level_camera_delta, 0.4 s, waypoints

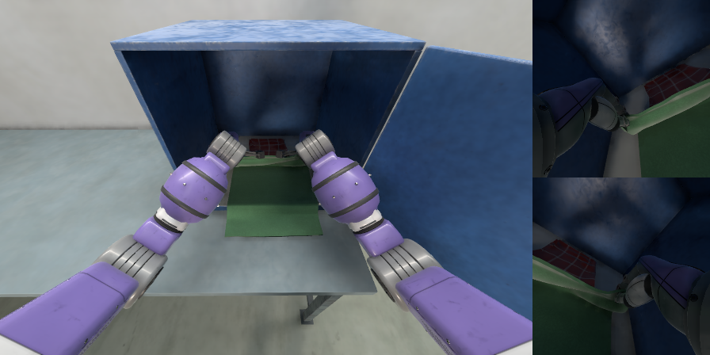R 132 389 505, 9 93 35, 16 -36 92, 0, tips 15 42 124, 22 51 126, 4 49 125, -13 47 122. L -115 389 501, -10 93 35, 18 37 -91, 0, tips 18 -39 125, 22 -53 126, 4 -45 125, -13 -47 122. Base. Head 0 45. Camera 1306, 0 71 71, 100 0 0

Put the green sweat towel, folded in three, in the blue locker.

R502512484508496500500t506542474i496472485m502486492r500501500 L502511480507504500500t505456474i496529485m501511492
